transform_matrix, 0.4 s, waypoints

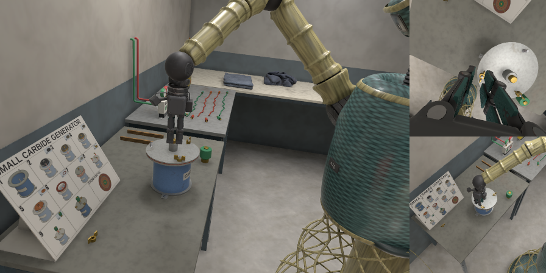R 712 -100 258, 0 0 -100, -2 -100 0, 22. Camera 699 770 660, -9 -91 -41, -99 5 10
matrix: 1.000 -0.021 0.004 0.712 -0.021 -1.000 -0.001 -0.100 0.004 0.000 -1.000 0.258; gripper: 0.022

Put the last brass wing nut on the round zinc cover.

matrix: 0.914 0.406 0.002 0.799 0.406 -0.914 0.000 -0.017 0.002 0.001 -1.000 0.199; gripper: 0.026
